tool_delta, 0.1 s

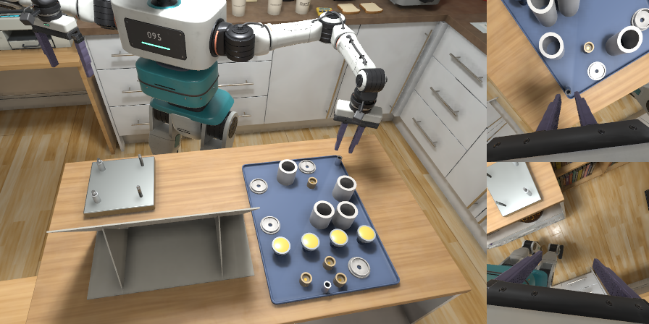R -529 604 916, 0 100 0, -94 0 35, 128. L 365 746 733, 0 100 0, -97 0 25, 34. Base. Camera 837, 3 75 66, 100 -5 0

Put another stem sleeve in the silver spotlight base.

L500500504 B500500500
